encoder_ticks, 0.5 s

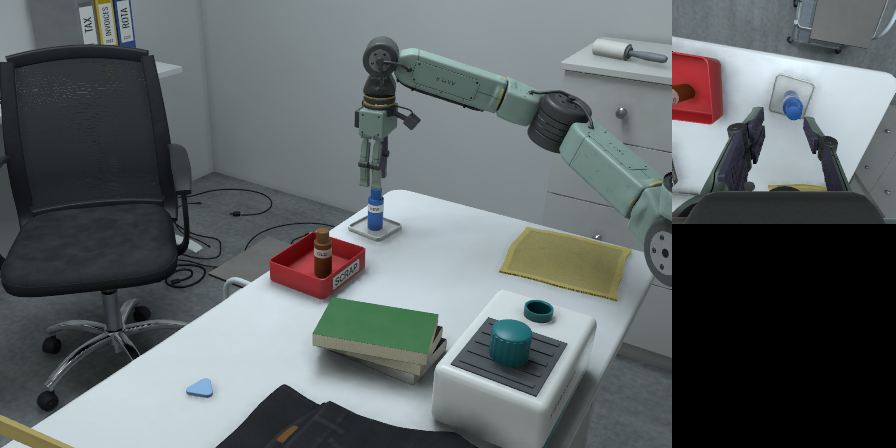R joints 39 105 -79 63 -81 106 -162, 841 -67 138, 0 0 -100, 15 -99 0, 50. Torso joints 504. Base. Camera 158 1101 694, 50 -74 -45, -83 -56 1
2493,3239,1146,2768,1125,3250,209,50,504,0,0,2048

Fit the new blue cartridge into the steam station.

2499,3240,1141,2755,1121,3252,205,50,504,0,0,2048
